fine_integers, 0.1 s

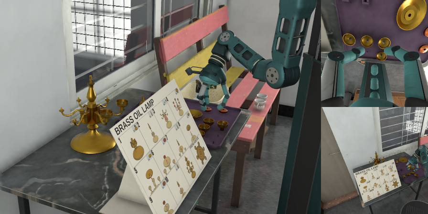R 220 -232 117, 1 0 -100, -90 -43 -1, 51, tips 0 -34 152, 30 17 152, -29 17 152. Base. Camera 843 1061 718, -29 -87 -40, -95 30 3
21994,-23215,11714,-26553,16765,-176,5136,0,-3397,15246,2950,1703,15218,-2936,1695,15202,0,0,0

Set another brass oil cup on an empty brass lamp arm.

17305,-22860,8708,-25944,17677,16,5150,0,-3361,15240,2894,1640,15209,-2999,1743,15196,-1,1,1
